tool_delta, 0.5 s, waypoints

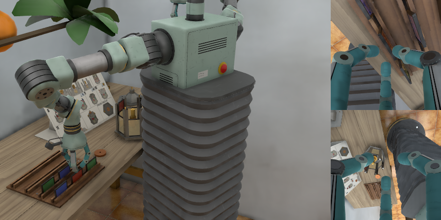R 71 346 1681, 0 100 0, 40 0 -92, 44, tips 0 -30 147, 26 15 147, -26 15 146. L -322 767 1125, 0 100 0, -90 0 43, 25, tips 0 20 146, 18 -10 147, -17 -10 146. Base. Camera 854, 1 43 90, 100 -1 0

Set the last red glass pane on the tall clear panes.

R500500500500500500501t500500499i500500500m500500500 L498500502500500500499t500500500i499500500m500500500 B500500500
